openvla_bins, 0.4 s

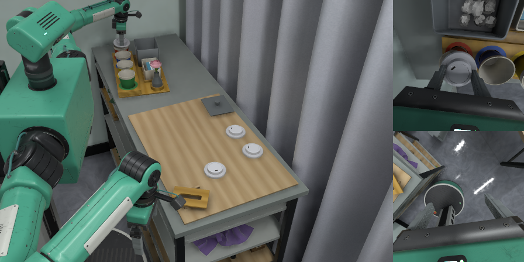R -126 249 998, -2 78 63, -19 61 -77, 110. L -393 -479 2091, -11 68 73, 12 74 -67, 54. Base. Camera 1080, 1 -78 -63

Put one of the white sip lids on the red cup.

128 128 128 128 128 128 255 122 130 141 128 128 128 122 128 128 128
